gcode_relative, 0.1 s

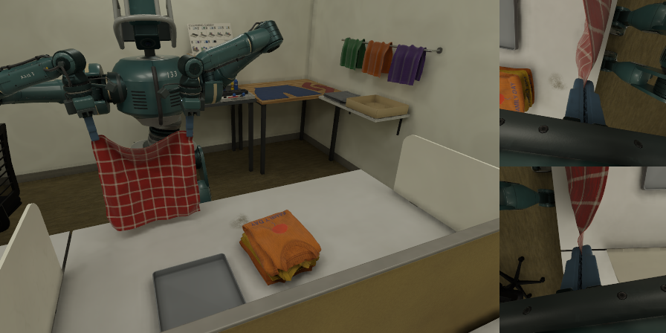R 341 -206 382, 2 6 -100, 97 22 3, 2. L 335 72 354, -2 -10 -99, -100 2 2, 2. Base. Camera 1276 -63 706, -83 31 -46, 35 94 0

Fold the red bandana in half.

T1 G91 G1 X-1.8 Y-0.3 Z-5.7 A-1.1 B0.4 C-3.0 S4.0
T2 G91 G1 X-1.2 Y1.4 Z4.3 A1.5 B-0.3 C0.4 S0.0
